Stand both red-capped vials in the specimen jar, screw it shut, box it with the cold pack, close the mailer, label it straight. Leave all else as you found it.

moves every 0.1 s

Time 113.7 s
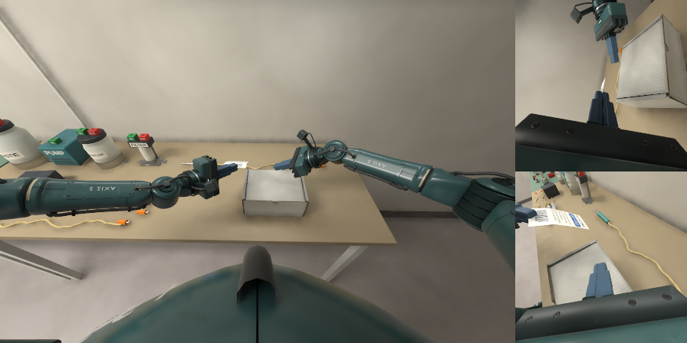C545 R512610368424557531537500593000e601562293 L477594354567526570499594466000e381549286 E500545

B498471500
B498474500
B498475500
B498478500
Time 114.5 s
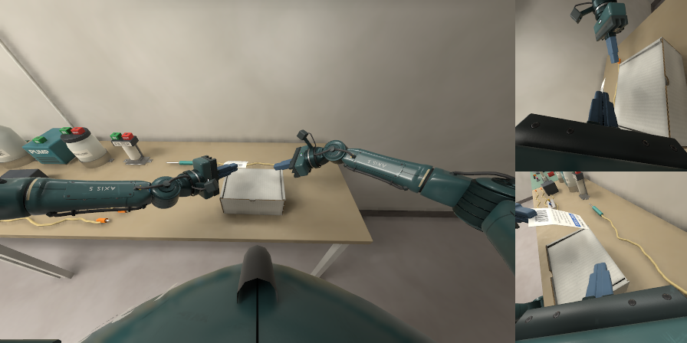C545 R512610368424557531537500593000e599562294 L477594354567526570499594466000e379549286 E500545

B499490500
B499492500
B500495500
hold
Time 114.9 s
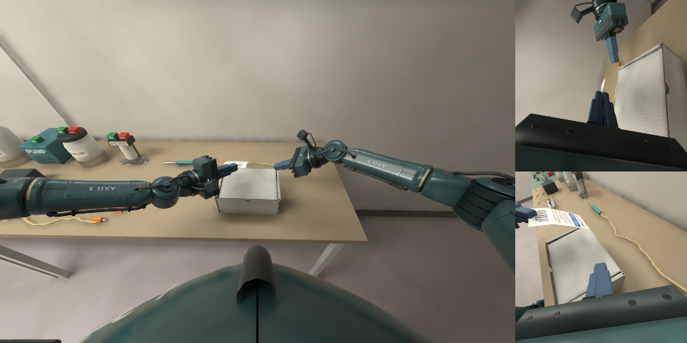C545 R512610368424557531537500593000e599562294 L477594354567526570499594466000e379549286 E500545

hold
hold
hold
hold
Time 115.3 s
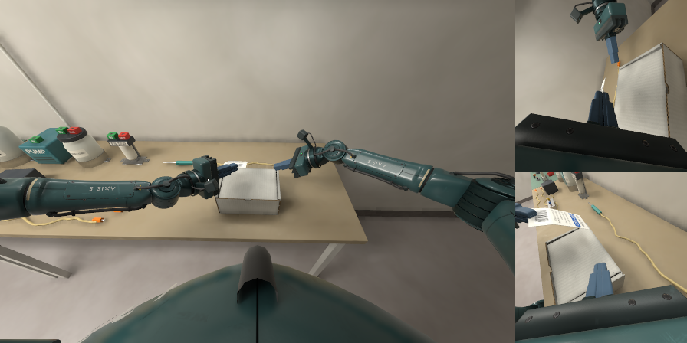C545 R512610368424557531537500593000e599562294 L477594354567526570499594466000e379549286 E500545

hold
hold
L506505499
L513510499
L519514499
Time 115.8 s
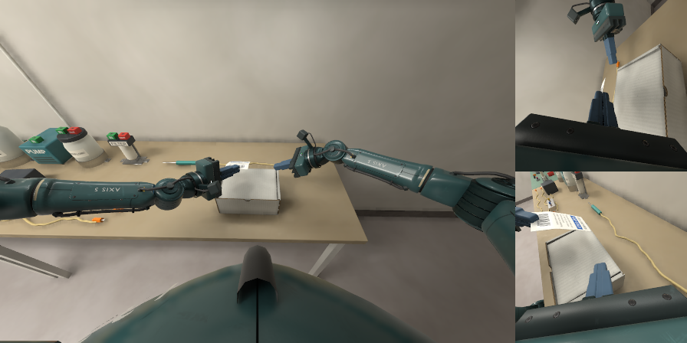C545 R512610368424557531537500593000e599562294 L479596354567526570499594466000e381550288 E500545

L520516498
L517513498
L512509499
L506505500
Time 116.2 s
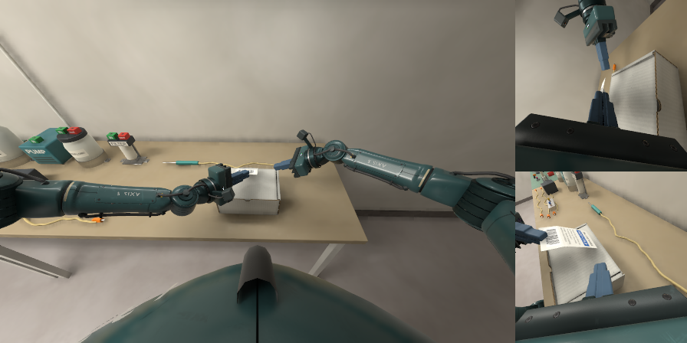C545 R512610368424557531537500593000e599562294 L486601354567526570499594466000e386555292 E500545

hold
hold
hold
hold
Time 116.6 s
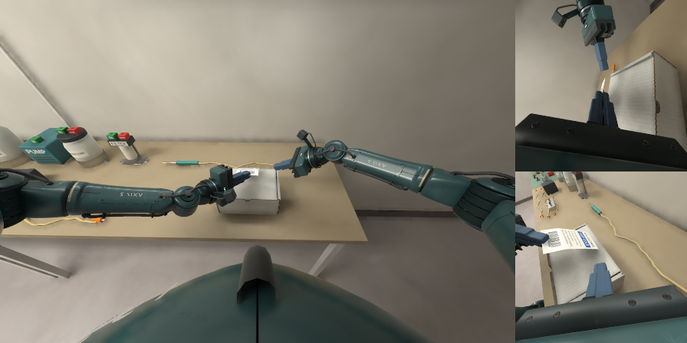C545 R512610368424557531537500593000e599562294 L487602354567526570499594466000e387555292 E500545

R489502501 L500510499
R477504501 L500520498500501500500
R464506502 L500523497
R457507503 L500520496
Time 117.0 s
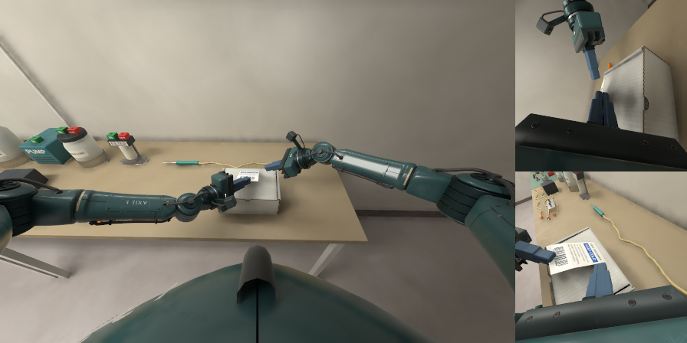C545 R501612369424557531537500593000e594562297 L487609353567526569498594466000e388560291 E500545

R456511503 L500519494
R462514504 L499518493
R473516503 L500518494
R484515502 L500515495
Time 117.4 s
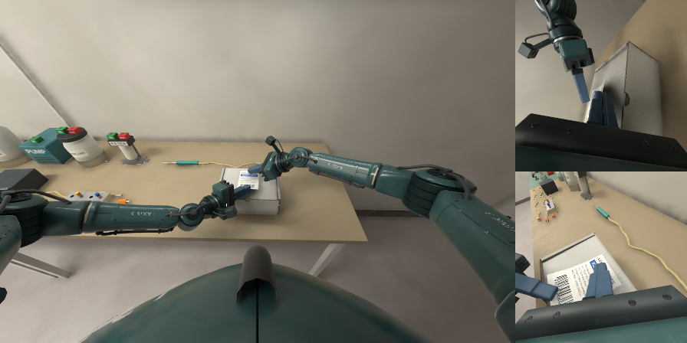C545 R487617370424557531537500593000e582565303 L487617350567526569498594466000e389565289 E500545

R494510500 L500509497
hold
hold
hold
hold
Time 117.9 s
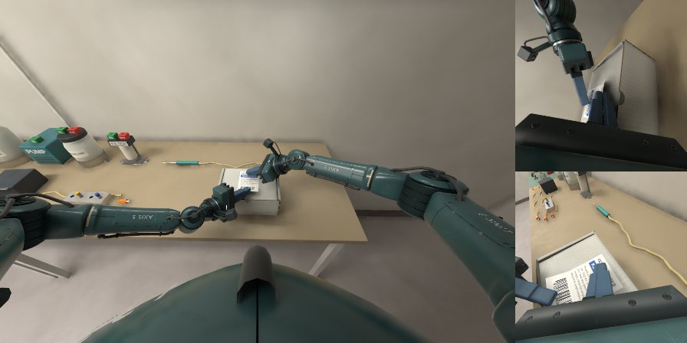C545 R486619370424557531537500593000e580567303 L487618349567526569498594466000e389567289 E500545

R500503501
R500505501
R500500500
hold
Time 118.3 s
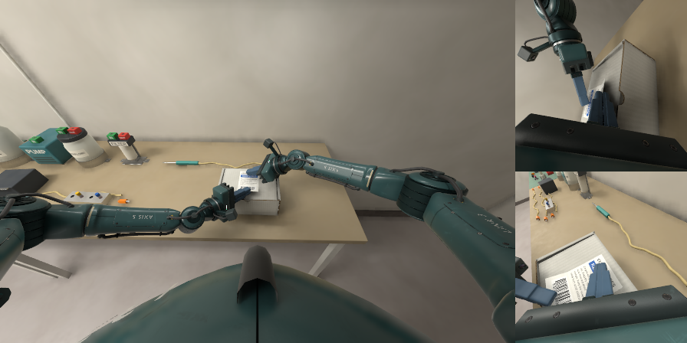C545 R486619370424557531537500593000e580567303 L487618350567526569498594466000e389567289 E500545

hold
hold
hold
hold
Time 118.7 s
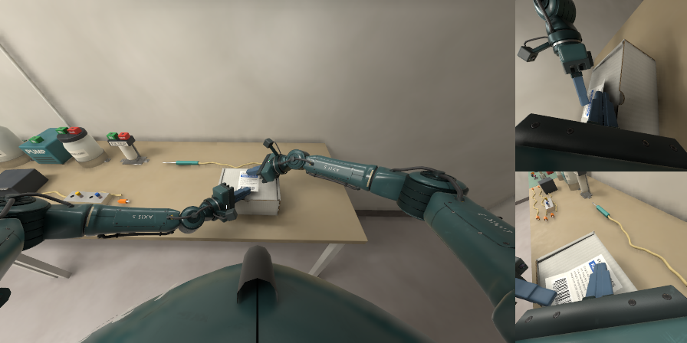C545 R486619370424557531537500593000e580567303 L487618350567526569498594466000e389567289 E500545

hold
R500502500499500500500
R500503500 L500500500500500500510
L500499500
L500499500
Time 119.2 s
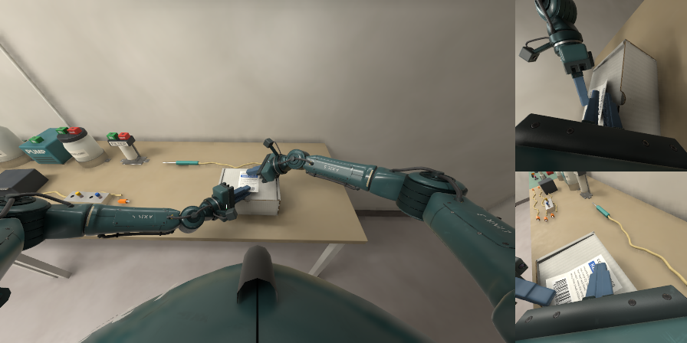C545 R486619370424557531537500593000e580567303 L487618350567526569498594466010e389567289 E500545

R500503500 L500500499
L499500498
L493497493
L486493487500500500535
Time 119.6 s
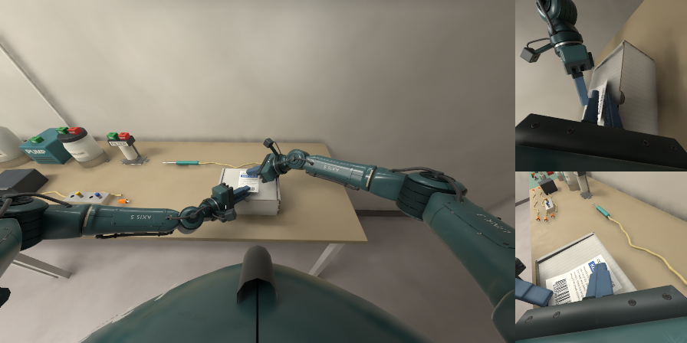C545 R486619370424557531537500593000e580567303 L486617348567526569498594466010e387566288 E500545

L480487480
L476482476
L473476474
R500503498 L472473472
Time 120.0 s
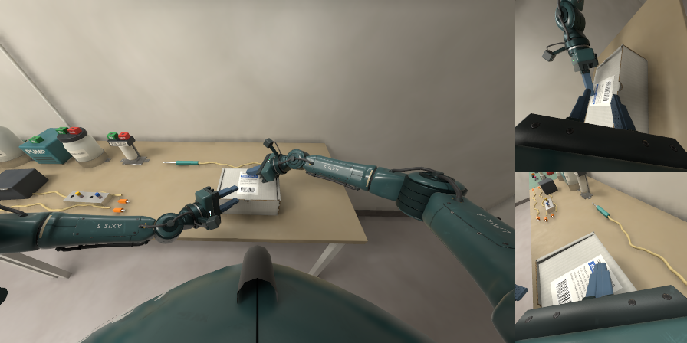C545 R486619370424557531537500593000e580567303 L478612340567526569498594466037e377560279 E500545

R500504488 L474473473
R500504476 L478476477
R500504466 L483481482
R498505462 L488488488
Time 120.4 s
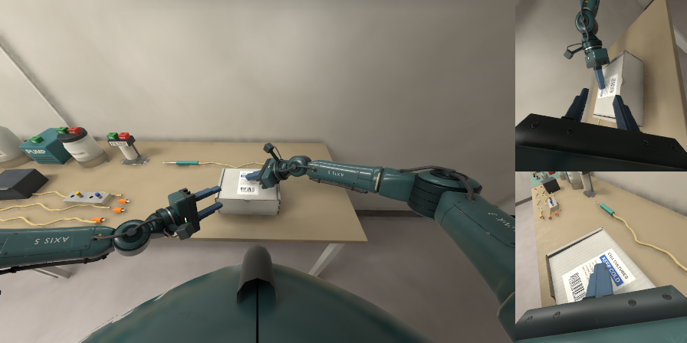C545 R486619362424557531538500593000e585564302 L466600329567526569498594466045e367552266 E500545

R497505461 L494494494
R495505463
R488504476
R481503493
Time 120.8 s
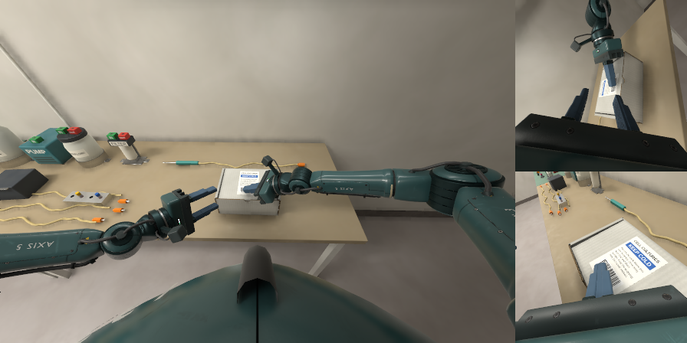C545 R483620349424557531538500593000e588561302 L465598327567526569498594466045e366551263 E500545

R485503514e480493512
R494502530e480489513
R501502538500501499500e484502506
R502501538
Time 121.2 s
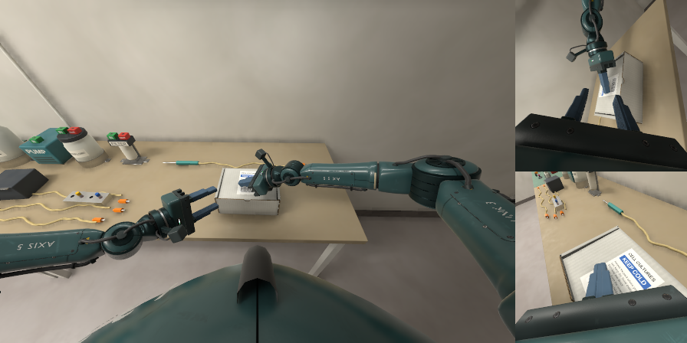C545 R480620359424557531538500593000e581560305 L465599327567526569498594466045e366551263 E500545

R503502537
R506502535
R514502522
R523503508
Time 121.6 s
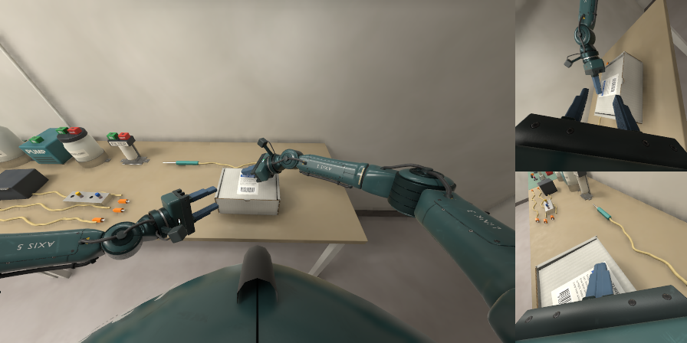C545 R482619372424557531538500593000e576567305 L465599327567526569498594466045e366551263 E500545

R528503500
R525503494
R516504483
R506504470
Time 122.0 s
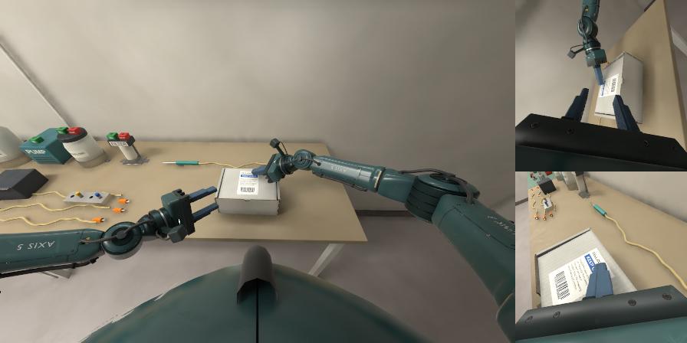C545 R492619369424557532538500592000e585567301 L465599327567526569498594466045e366551263 E500545

R500505462
R499505461
R499504461
R501500464499499499540e513480499
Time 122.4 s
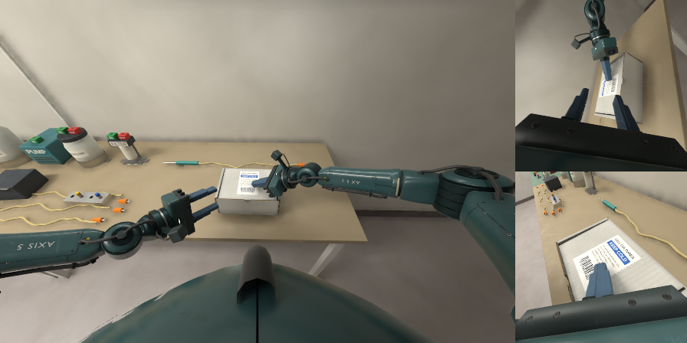C545 R492620354424557532538500592000e592560299 L465599327567526569498594466045e366551263 E500545

R510485474499499500540e518478495
R520469486499500500540e524475490
R533464492499500500534
R541469493
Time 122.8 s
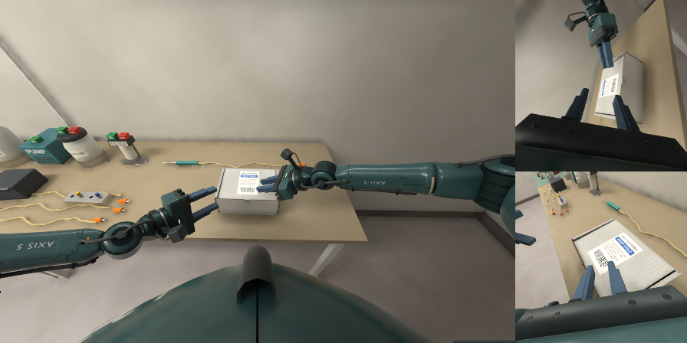C545 R500610346424558531538500592029e602550295 L465598327567526569498594466045e366551263 E500545

R544474494
R540477494
R531483495
R521488497
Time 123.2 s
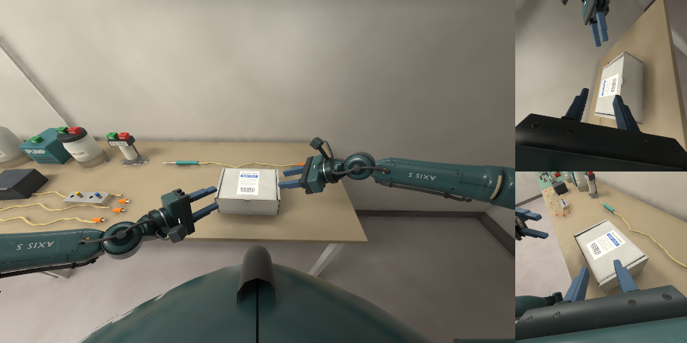C545 R516600344424557531538501592045e615547282 L465598327567526569498594466045e366551263 E500545

R510494499
hold
R500500500
hold
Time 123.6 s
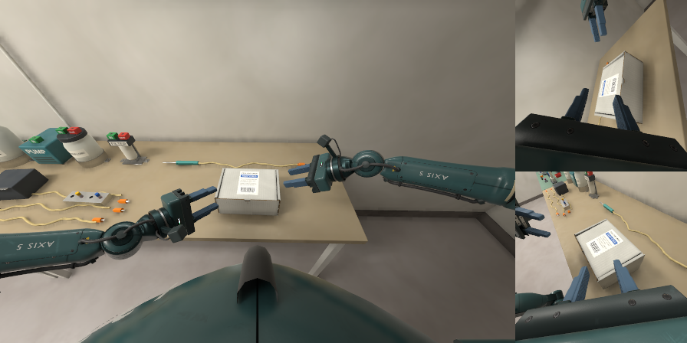C545 R519599343424557530538501593045e616547280 L465599327567526569498594466045e366551263 E500545

hold
hold
hold
hold
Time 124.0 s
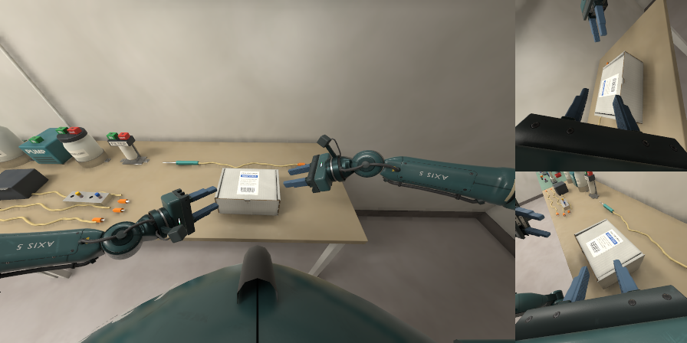C545 R519599344424557530538501593045e616547280 L465598327567526569498594466045e366551263 E500545

hold
hold
hold
hold
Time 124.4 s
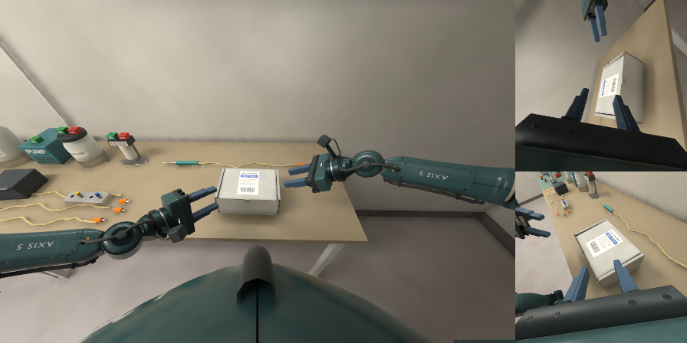C545 R519599344424557530538501593045e616547280 L465598327567526569498594466045e366551263 E500545

done
